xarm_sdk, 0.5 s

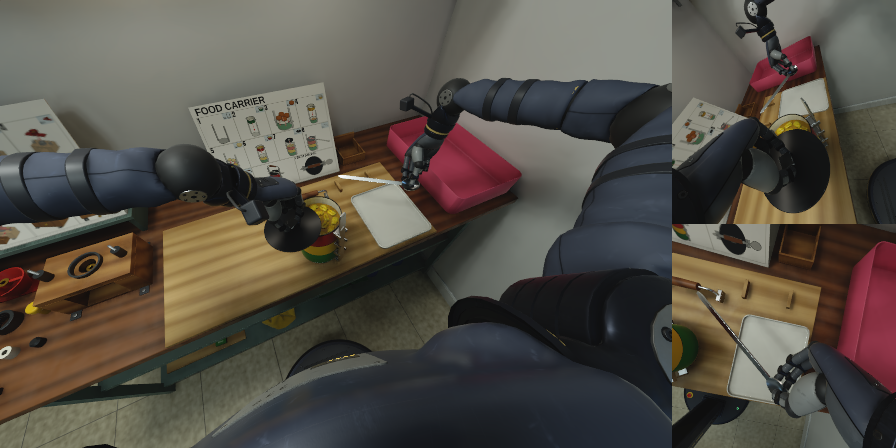R 482 -372 153, -61 36 -70, 72 -12 -69, 5, tips 16 32 124, 24 55 125, 5 49 125, -10 43 56, -22 42 51. L 407 -22 219, -10 -5 -99, -51 86 1, 9, tips 15 -30 124, 15 -64 125, 7 -45 63, -10 -43 56, -22 -42 51. Head -19 56. Camera 117 -23 617, 53 -18 -83, -33 -95 0
right.set_servo_cartesian([481.5, -372.3, 152.9, -135.8, -10.7, 70.2])
right.set_gripper_position(41)
right.move_thumb(15.7, 32.1, 123.9)
right.move_index(23.5, 54.5, 124.6)
right.move_middle(4.9, 48.8, 124.9)
right.move_ring(-9.7, 43.2, 55.7)
right.move_little(-21.9, 42.1, 51.1)
left.set_servo_cartesian([406.9, -21.8, 218.7, 179.6, -6.2, -149.3])
left.set_gripper_position(78)
left.move_thumb(15.2, -30.5, 124.0)
left.move_index(15.4, -63.7, 125.2)
left.move_middle(6.7, -44.8, 62.7)
left.move_ring(-10.1, -43.4, 55.7)
left.move_little(-22.1, -42.1, 51.0)
head.move(-19.0, 55.9)

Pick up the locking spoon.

right.set_servo_cartesian([481.8, -372.7, 152.9, -135.7, -10.8, 70.2])
right.set_gripper_position(0)
right.move_thumb(13.0, 43.8, 120.0)
right.move_index(22.9, 50.6, 123.3)
right.move_middle(5.0, 41.7, 121.0)
right.move_ring(-9.8, 43.5, 55.5)
right.move_little(-21.3, 41.3, 51.9)
left.set_servo_cartesian([441.8, -82.3, 210.3, 179.7, -6.4, -145.2])
left.set_gripper_position(0)
left.move_thumb(16.3, -41.4, 121.2)
left.move_index(16.9, -52.8, 122.2)
left.move_middle(6.6, -44.9, 62.6)
left.move_ring(-10.2, -43.6, 55.4)
left.move_little(-21.7, -42.2, 51.2)
